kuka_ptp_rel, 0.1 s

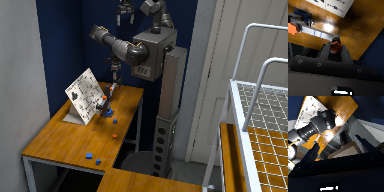R joints 160 14 -105 112 -61 63 -141, 330 -81 1481, 0 0 -100, -40 -92 0, 110. L joints 98 -16 -119 96 -58 5 42, 398 -71 1027, 0 0 -100, 36 -93 0, 32. Torso joints 912. Base. Camera -619 1626 2013, 35 -79 -50, -89 -44 7

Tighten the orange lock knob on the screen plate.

R: PTP_REL {A1 0.13, A2 -0.02, A3 -0.06, A4 -0.14, A5 -0.08, A6 0.16, A7 -0.17}
L: PTP_REL {A1 -0.02, A2 0.13, A3 0.30, A4 0.12, A5 -0.31, A6 -0.09, A7 -10.93}
L: GRIP(0.0)
SET_torso({t1 -0.9})
